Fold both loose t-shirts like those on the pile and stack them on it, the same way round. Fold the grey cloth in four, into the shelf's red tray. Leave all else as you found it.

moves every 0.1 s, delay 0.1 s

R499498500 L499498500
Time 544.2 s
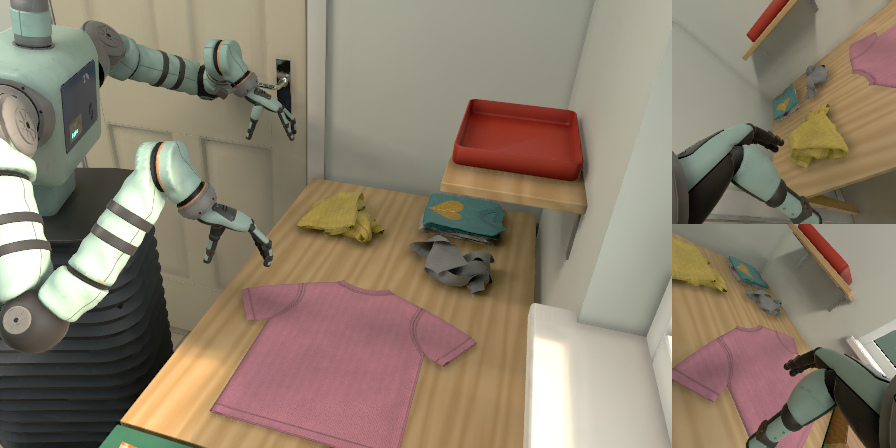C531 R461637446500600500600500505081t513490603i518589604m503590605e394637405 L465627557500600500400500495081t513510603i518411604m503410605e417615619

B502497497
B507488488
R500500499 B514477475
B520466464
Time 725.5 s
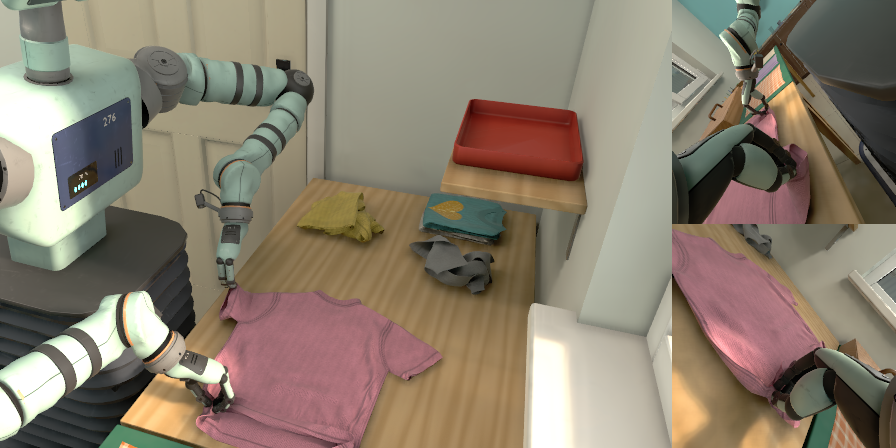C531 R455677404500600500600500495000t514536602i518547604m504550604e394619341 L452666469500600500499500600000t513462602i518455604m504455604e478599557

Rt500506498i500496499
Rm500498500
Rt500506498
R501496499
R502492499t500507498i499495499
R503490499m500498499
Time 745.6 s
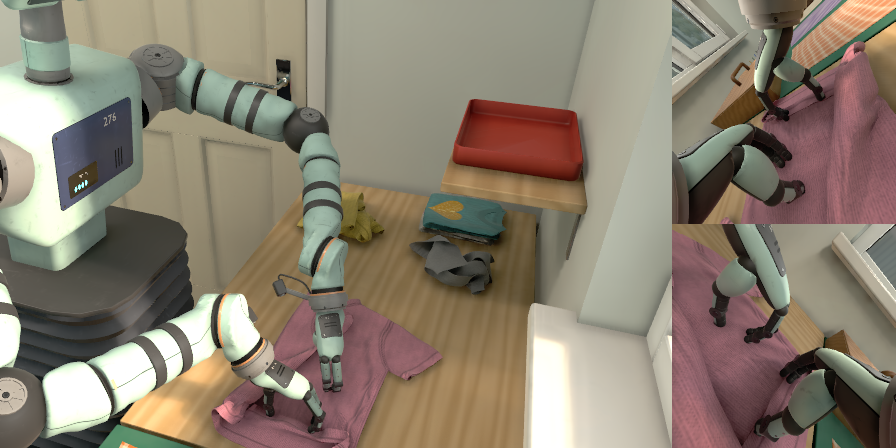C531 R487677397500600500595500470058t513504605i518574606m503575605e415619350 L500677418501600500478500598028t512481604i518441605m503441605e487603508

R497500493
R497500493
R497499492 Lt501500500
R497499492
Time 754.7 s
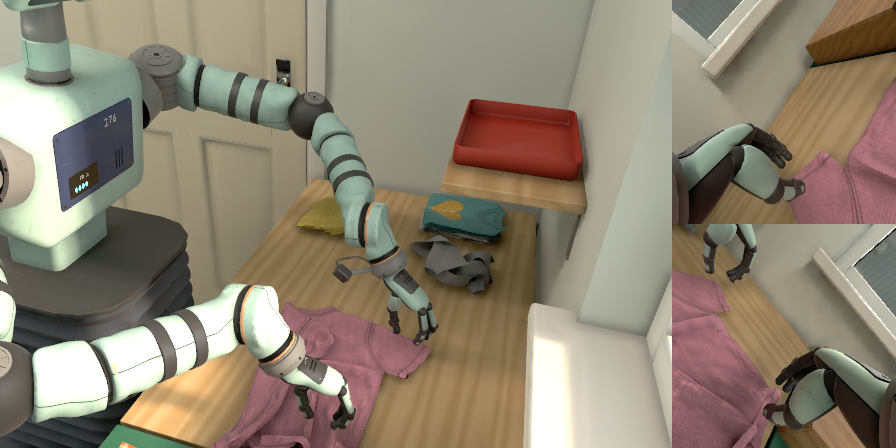C531 R499662386500600500598500479026t513520604i518558605m503558605e418605345 L534663431500600500416500554026t513480605i518441606m503441605e489596511

R490495528499486500500 L493497510500513499500
R489495529499486500500 L493497510501513499500
R489496529499486500500 L494498510501513499500e501495510
R490496528499485500500i500501500m500501500 L494498509501513500500
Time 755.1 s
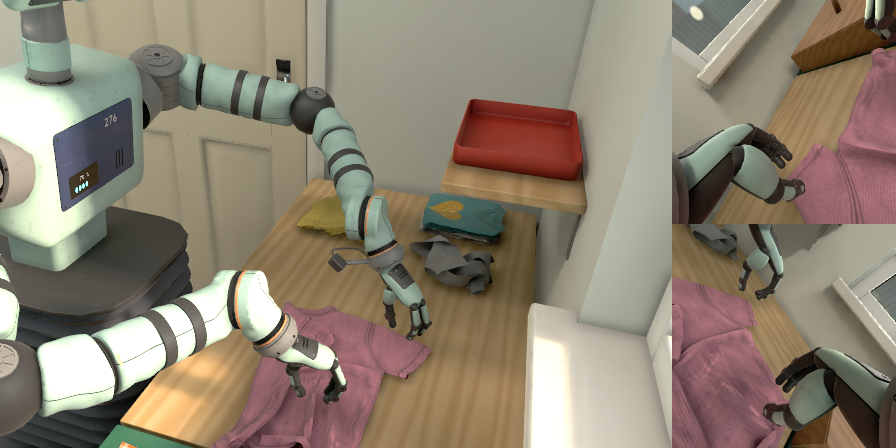C531 R495661397501600498600499498026t513520604i518558605m503558605e420605346 L532663435502600501427501568026t513480605i518441606m503441605e490595517

R490495527499485500500 L493497509500513500500
R490495528500486500500 L493498509500513499500m500499500
R490495529500486500500 L494498509501512499500
R490495528499485500500 L493497509501512500500
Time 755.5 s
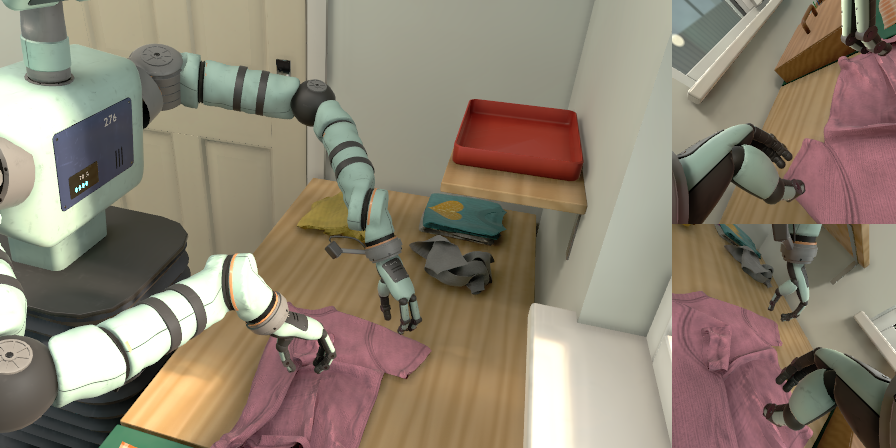C531 R491659410501600497598499521027t513520604i518559605m503559605e422605348 L530663438503600501442501582026t513480605i518441606m503441605e490593522

R489495528499485500500 L493497509500513500500
R489496528499486500500 L493498509500513499500t500501500
R490496527499486500500 L493498509501513499500
R491496528500486500500 L493498509501513500500
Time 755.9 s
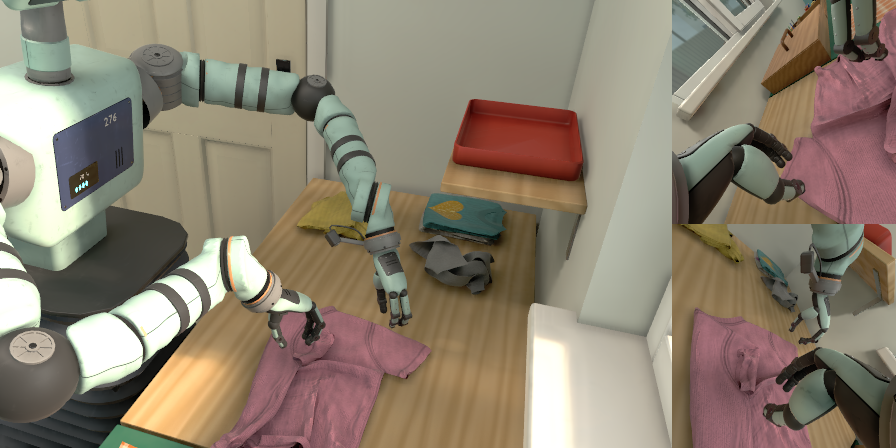C531 R487658422502600496591500542027t513520604i518559605m503559605e426605351 L527662442505600501459501591027t513480605i518441606m503440605e490593527

R493501529500486500500 L493501509500513499500
R496507531499486499500 L493505508500514499500
R497510532499486499500 L493507508500515499500
R497510532499485499500e515505519 L493506508500515499500
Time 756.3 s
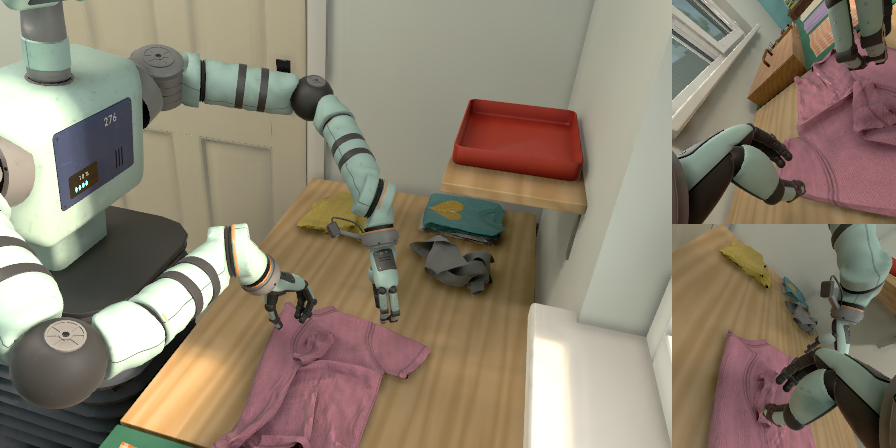C531 R484659435504600495579500561027t513520604i518559605m503559605e431607357 L524664446506600501479501598028t513481605i518441606m503440605e489595531

R497509531500485499500e515504520 L493506508500515499500
R497509531500486499500e514505521 L493507508500515499500
R497509531499486499500 L493507508500515499500
R497509531499486498500 L493506507501515499500
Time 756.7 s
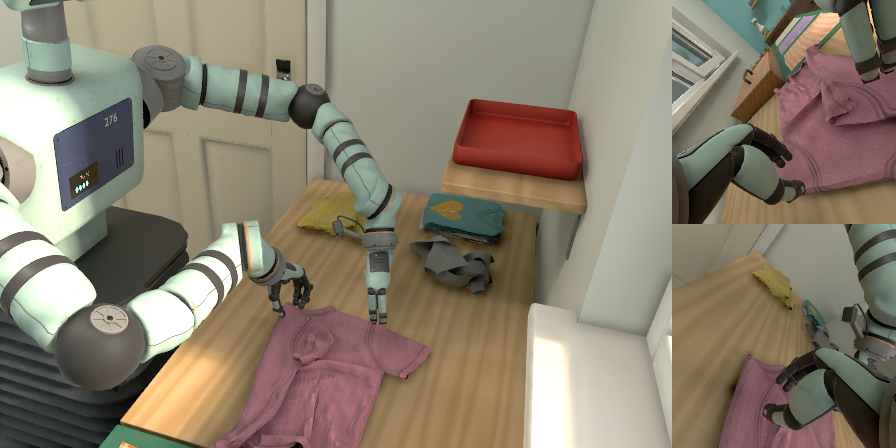C531 R483664449506600495563500577027t513520604i518559605m503559605e438609366 L522667449507600499502501600028t513481605i518441606m503440605e487600533

R497510531500486498500 L493506507501515499500
R497510529500487499500 L493506507500514499500
R498509517500492500500 L495507505500508499500
R499509505 L498508501
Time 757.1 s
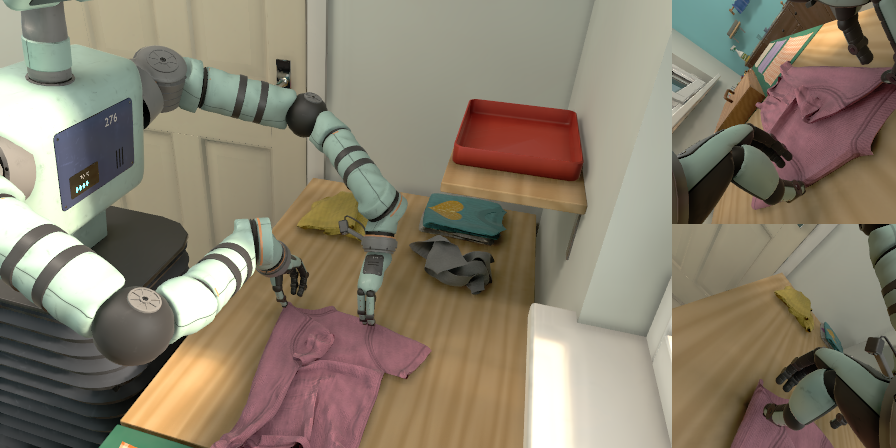C531 R482669463509599495545500589027t513520604i518559605m503559605e443612376 L519671453508600497525500597028t513481605i518441606m503440605e486605534

R499509500 L499508499
R499510499500500499500 L499507499
R498510499 L498507500
R498509499 L498507500
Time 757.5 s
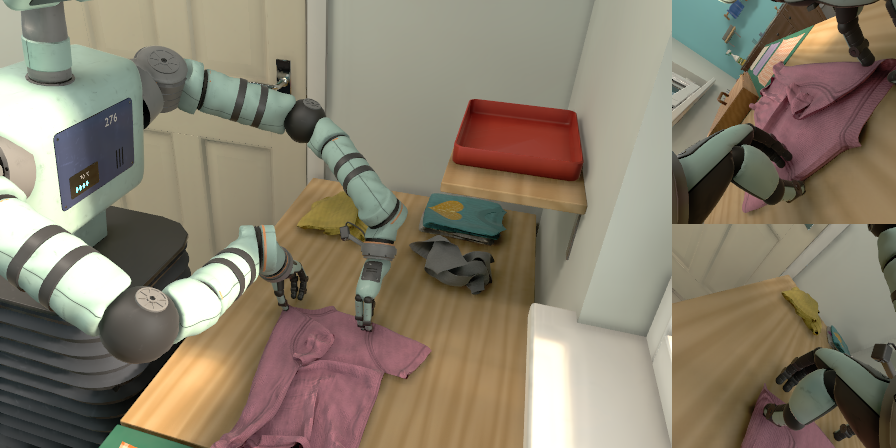C531 R482674465509599496543500590027t513520604i518559605m503559605e443614379 L519675453509600497527500596028t513481605i518441606m503440605e485608533

R499505500 L499504500
hold
Rt501499501 Li500499500
hold
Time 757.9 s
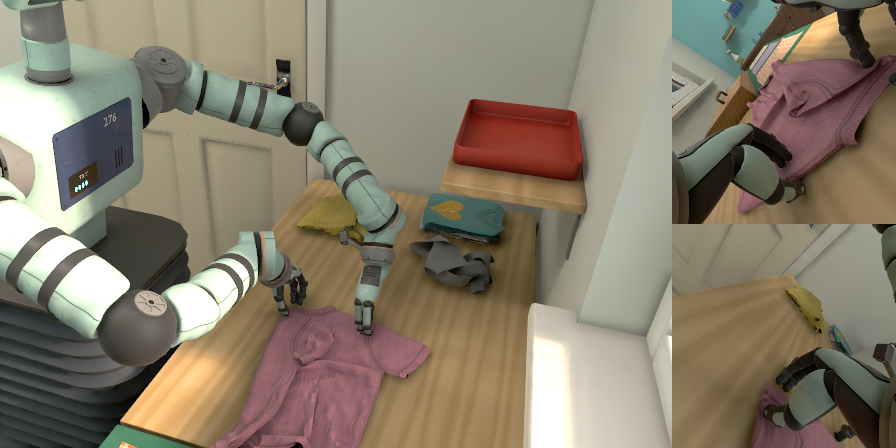C531 R482677465510599495543500590027t512519604i518559605m503559605e442616379 L519677453509600497527500596028t513481605i518441605m503441605e485609532

Rt501501501i500498500m500498500 Lt500498500i500501500m500502500
R499501498t501504500i500497500m500499500 Lt500494499i500503500m500501500
Rt501502500i500498500m500499500 L499500499t500497500i500502500m500502500
R499501498t501503499 Lt500497499m500501500
R499501498t501508498i500496499m500497499 L499500499t501493498i500505499m500503499
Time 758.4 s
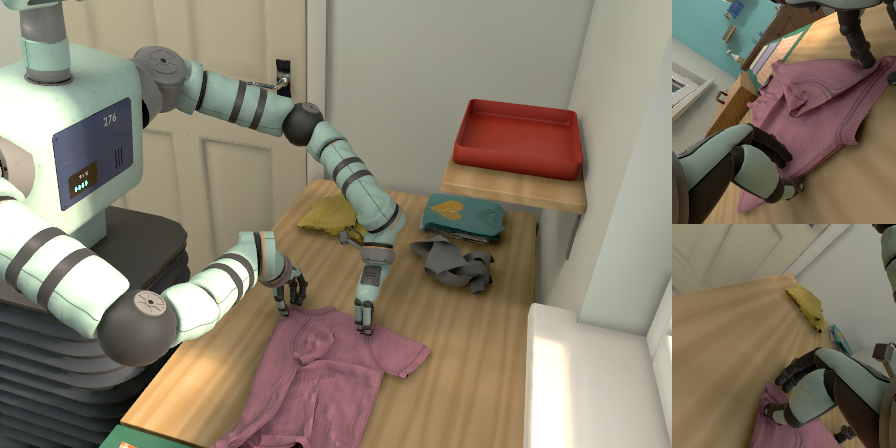C531 R482677464510599495543500590024t512521604i518557605m503558605e442616379 L519677453509600497527501596023t513478604i518442605m503442605e485609532

Rt500504500i500497500m500496500 L499500499t500498500i500504500m500504500e501498496
R499501499i500496500 L499500499t500496500m500501500e501498496
R498500499t500501501i500497501m500497501 L499500499t501491497i500506498m500503499e501500496
R498501498t500502500i500496500m500496500 Lt502483494i500511496m500505498
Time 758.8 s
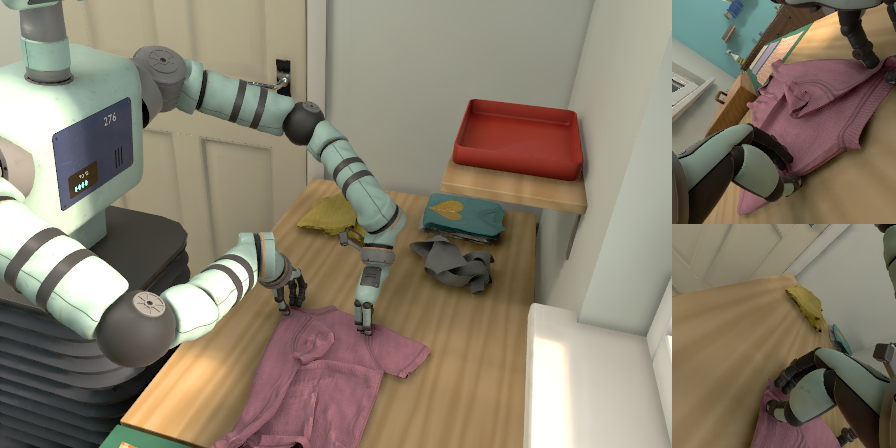C531 R482677464510599495543500590017t512525604i518554605m503555605e442616379 L519677452509600497527500596016t513474604i518446605m503445605e485608531

R499501498t501502500m500495500 L499500499
R499501498t501502501i500495500m500495500 Lm500504499
Rt500502501m500496500 L498499499t500493498i499505499
R498501498t500503501i500495500m500495500 L498499499m500502500
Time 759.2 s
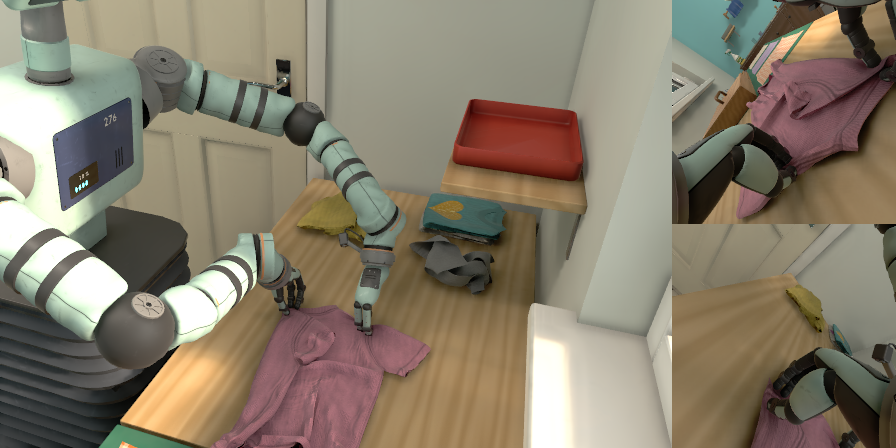C531 R482677463510599495543500590010t513528604i518550605m503550605e442616378 L519677452509600497527500596001t515464601i518452603m503449603e485608531

Rt500504500i500494500m500495500 L499499498t500492498i499506499m500502500
R499501498t500505500i500494500m500495500 L499499498t500491497i500507498m500503500
Rt501506500i500493499m500495500 Li500508497m500504499
Ri499492498m500495500 Lt501490496i500509497
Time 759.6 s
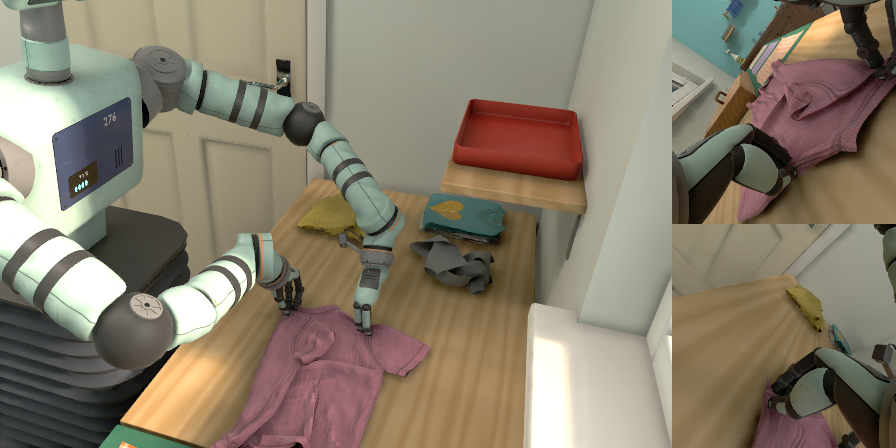C531 R481677463510599495543500590002t512530605i518546607m503545605e441616377 L518677451509600497527500596000t514464602i517452604m503451604e485608531

Rt500506500m500495500
R499501499t501508498i499493498m500498499 L499498500
R500495499t502516494i498488495m501496497 L500492499t500489496m501503499
R502487500t503523491i498484493m501493496 L501485499
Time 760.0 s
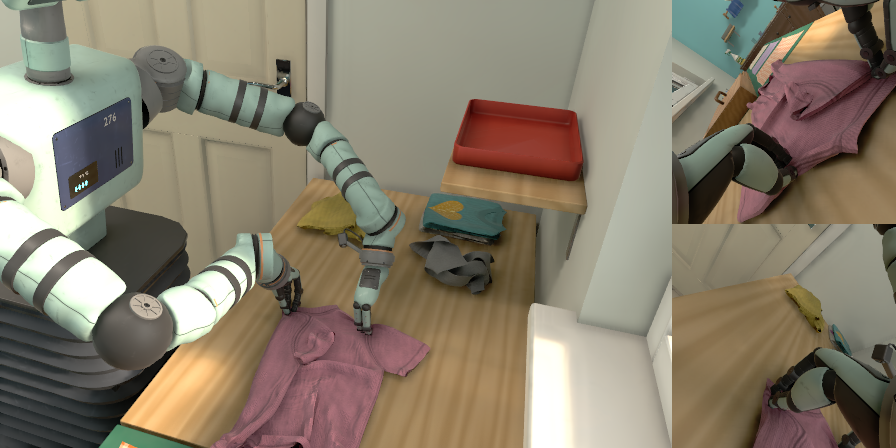C531 R481676463510599495543500590000t512532606i518543606m503541606e441616377 L518677451509600497527500596000t514464602i517452604m503452603e485608531

R502482501t503523490i498484493m501492496 L502481499
R501482501 L501482499i499510496m500504499
R500488500 L499488499t500489495
R499495500i498490495
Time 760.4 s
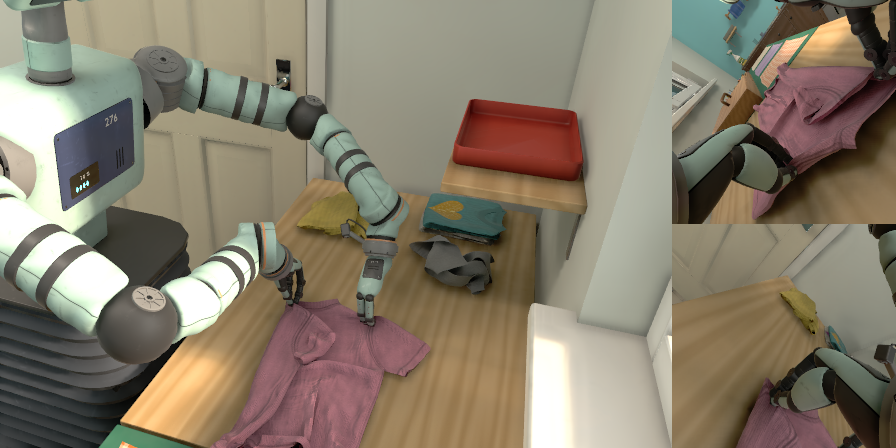C531 R483671463510599495543500590000t512536605i517536603m503541606e443612377 L520671451509600497527500596000t514463602i517451604m504452604e486605532

Li500511496
hold
Lt501488495
hold
L499498499m500504498
hold
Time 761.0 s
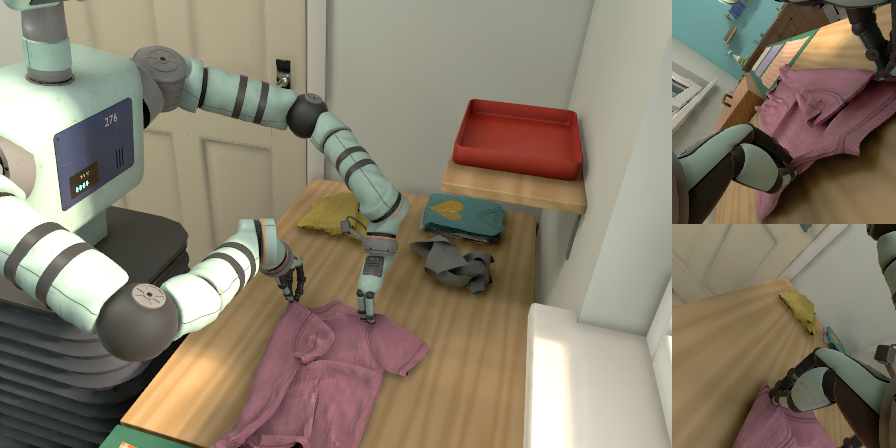C531 R483670463510599495543500590000t511536604i518536603m503541606e443611377 L520670450509600497527500596000t514463602i517452605m504453604e486604532

hold
hold
R500489500 L501489498
R501479500 L502479496
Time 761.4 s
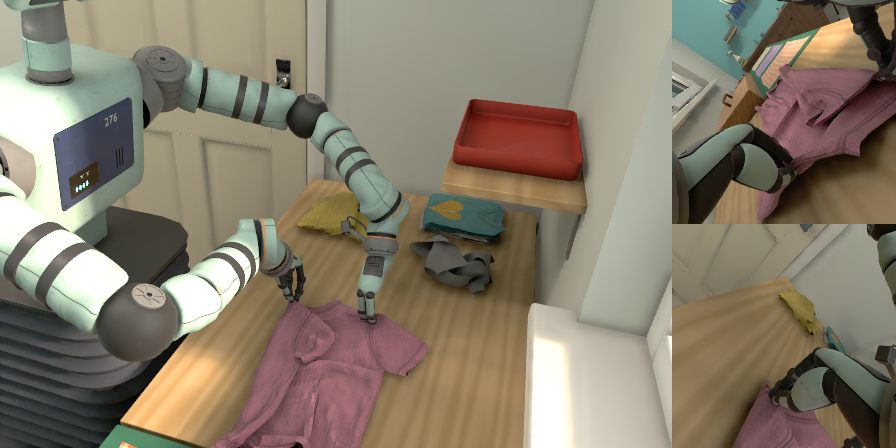C531 R483669463510599495543500590000t511536604i518536603m503541606e443611377 L520669450509600497527500596000t514463602i517451605m503453604e487604531

R502476500 L503476495
R502476501 L503476494
R502476501 L503476495
R502477501 L503476495
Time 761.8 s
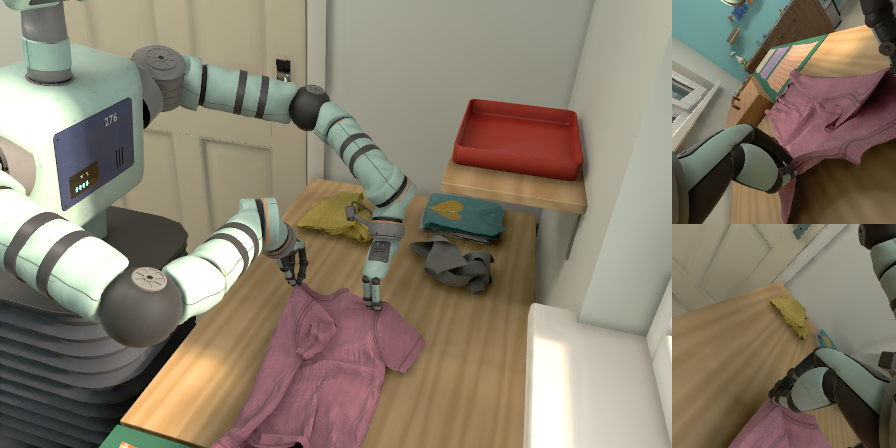C531 R484659463510599495543500590000t511536604i518536603m503541606e445605376 L522659448509600497527500596000t514463602i517451605m503453604e488599531

R502477501 L503476495
R502476501 L503476495e503486494
R502476500 L503476495
R502478501 L503478496
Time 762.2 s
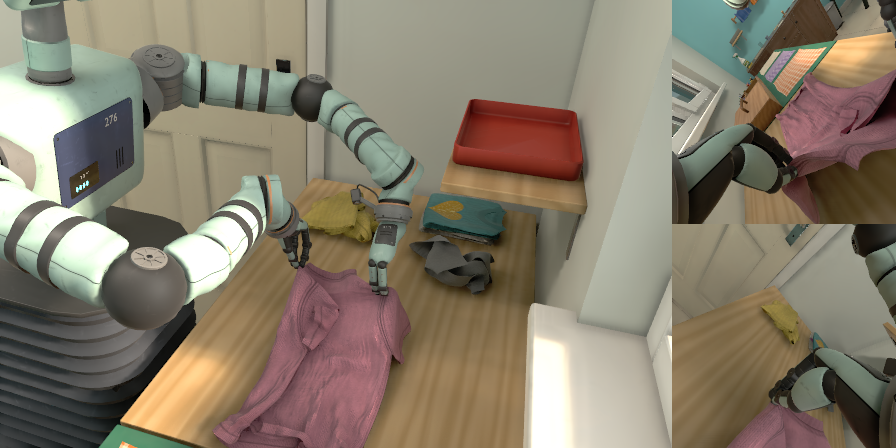C531 R485649464510599496543500590000t511536604i518536603m503541606e447598376 L524649446509600497527500596000t514463602i517451605m503453604e489594529

R505486507500499499500 L506486503500498499500
R508495514499498498500 L509494510500495498500
R509499517499498497500 L510498514499494498500
R509499517499498497500 L511499515499494498500
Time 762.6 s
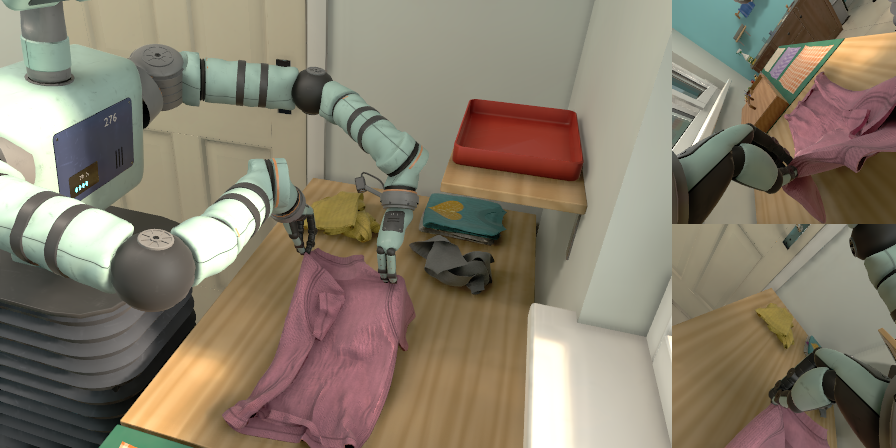C531 R489645468512599495541500591000t511536604i518536603m503541606e450594379 L527644448511599498522500598000t514463602i517451605m503453604e490590530

R508498516499498497500 L511499513500494498500
R508500515498498497500 L510500513499494498500
R507508514498498497500 L508508514496496499500
R506516514497499498500 L507517514493498500500
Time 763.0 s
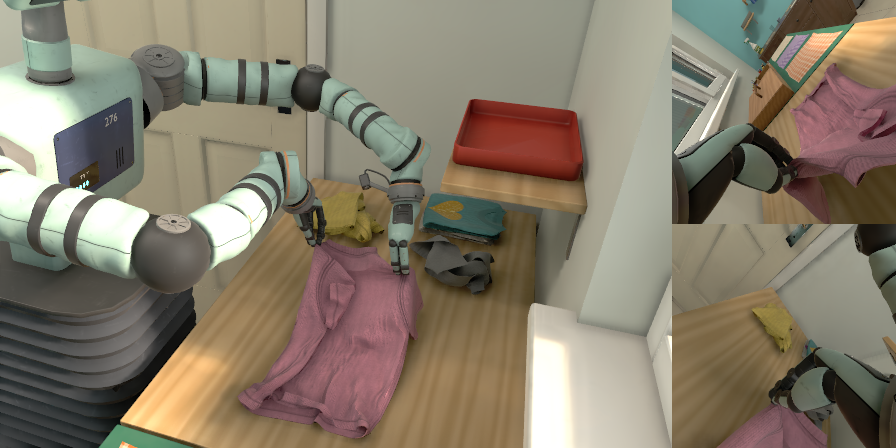C531 R493646475516598493538501592000t511536604i518536603m503541606e452594387 L533645454513599497513502599000t514463602i517451605m503453604e489590535

R506520514496500498500 L507521514492499500500
R506521514497500498500 L507521515492499501500
R506521513497500498500 L506520514492499501500
R505521513496500498500 L506521513492499500500
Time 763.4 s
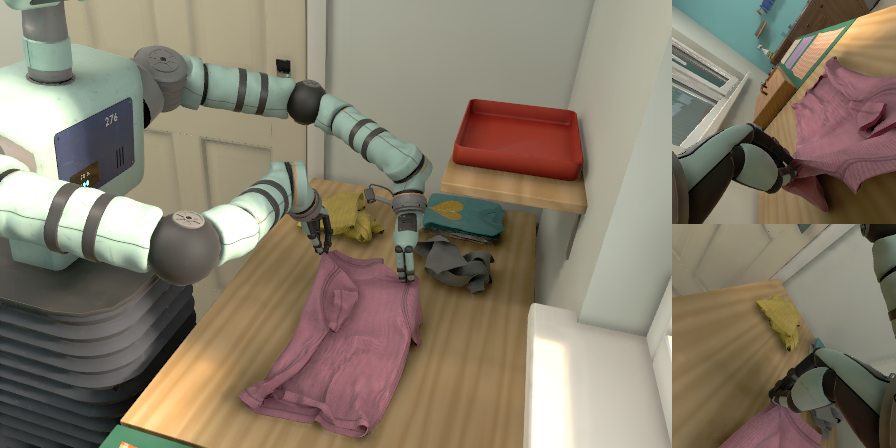C531 R496655482518598488538505592000t511536604i518536603m503541606e453599397 L536655461512598485511514598000t514463602i517451605m503453604e486600540

R505520513497500498500 L506521513492499500500e493521500
R505520513497500498500 L506521514491499501500
R504520512496500498500 L505520513490499501500
R503519511496500498500e498503525 L504520512490499501500
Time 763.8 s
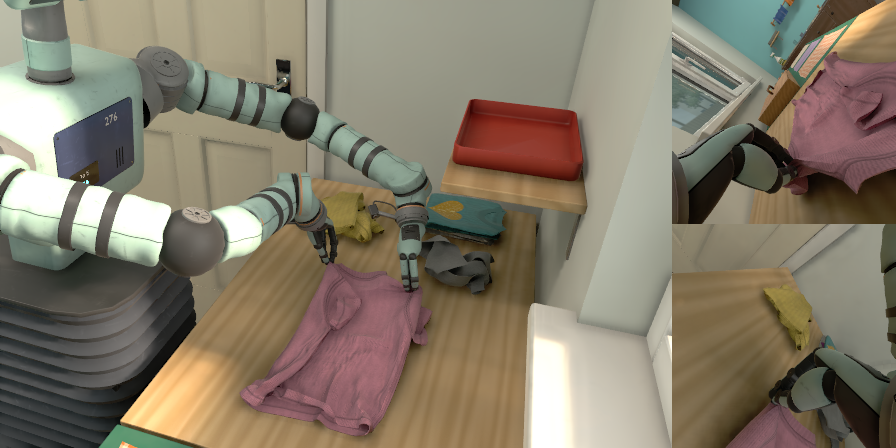C531 R499665488520596482538509592000t511536604i518536603m503541606e452603408 L540665467511595471510528596000t514463602i517451605m503453604e482609541

R503518510496500497500e499498526 L504519512490500501500e491527486
R503515509496499497500 L503518511490500501500e492525482
R501509505 L501512507494500500500
hold
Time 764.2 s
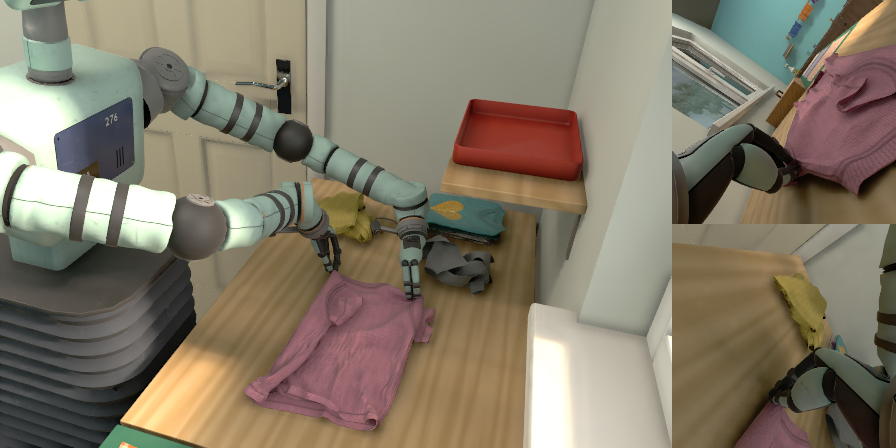C531 R501673492523594476538514592000t511536604i518536603m503541606e451604418 L542674472509590457509542590000t514463602i517451605m503453604e478621537

hold
hold
hold
L498498500
R499498500t503517493i498492496m501493496 Lt500491496i500509497m500503499
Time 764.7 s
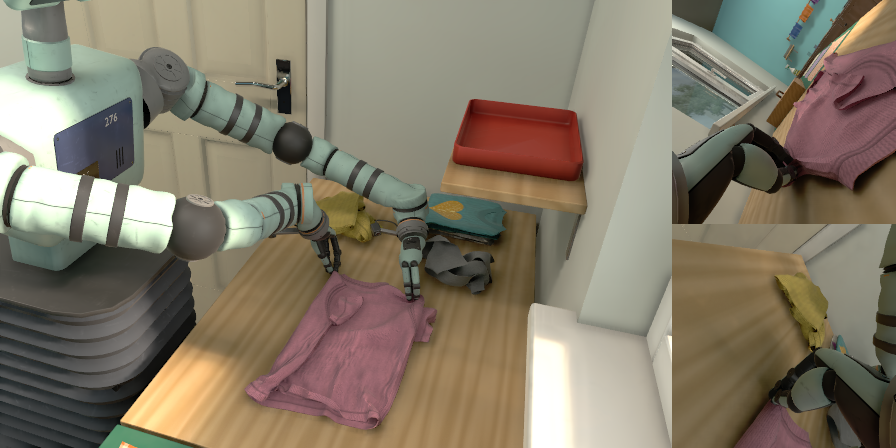C531 R501674492524594476538514592000t511536604i518536603m503541606e451605419 L542674472510590457509542590000t514463602i517451605m503453604e478621536

R499498501t502508496i499499499m501499498 L498498501501500500500t500494498i500507498m500502500
R499498501501500499500t501500499i500505501m500503499 L499497501502500500500t500495498m500501500
R499498501502500499500t501491501i501512502m500509500 L499497501502500500500t499500500i499503499m500499500e500502496
R499499501t502495501i500507501m500504500 L499498501503500500500t498508501i500496500m500495500e499503496
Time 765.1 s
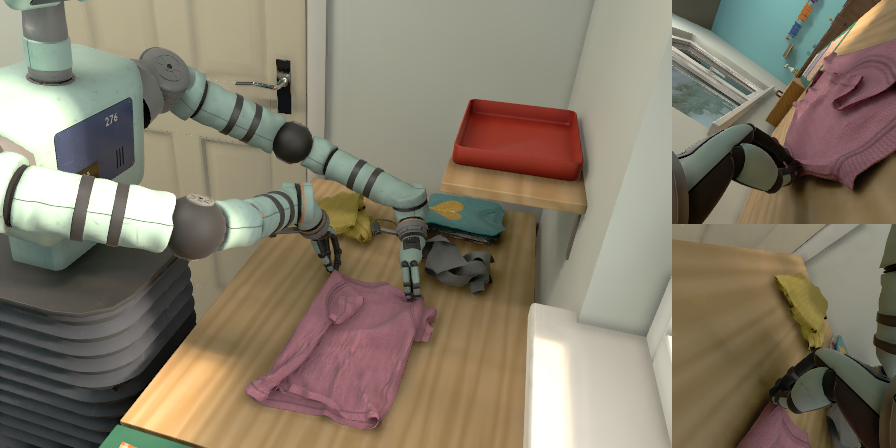C531 R502674493524594477538513592000t511536604i518540604m503543605e451605420 L542674472510590458509541591000t514464603i518452605m503453605e478621536

R500499501501500499500t502491501i500511501m500508500 L499498501t498511502i500494501m500494501e500500498
R500498503503500499500t501496500i499505500m500503500 L500497503503500499500t499511502e502497499
R500497505505500498500t500493500i499508500m500507500 L502497507506499499500i500495501m500496501
R500496506506500497500t500497500i500503500m500503500 L502497509508499499500t500505500i500496500m500496500
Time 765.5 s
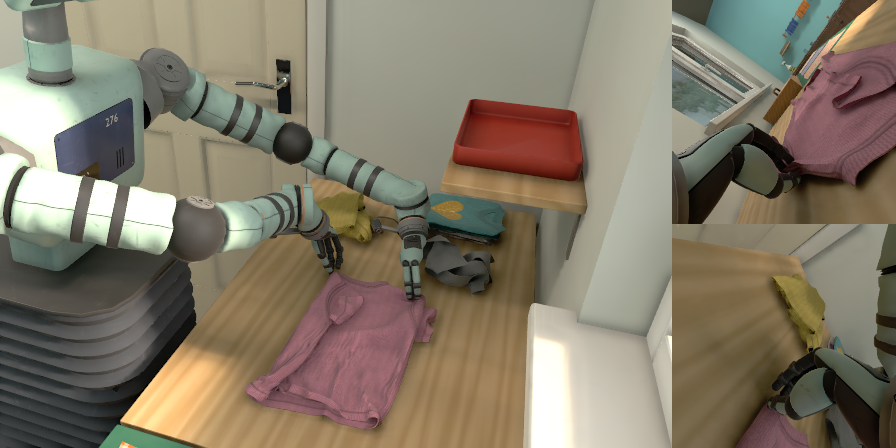C531 R502674494525595480538510592009t513528605i518550605m503550605e451606419 L542674473510592462509537592013t513473604i518447606m503447605e478621537

R501497507506500497500t500495500i500505500m500505500 L502497509508500499500
R501490500505504499500 L503492504509500499500t500503500i500498500m500497500
R499478486504510502500t500496500i500504500m500504500 L504482496510500499500t500502500
R497470477504513505500t500497500i500503500m500503500 L504475489511500498500t500502500i500498500m500498500
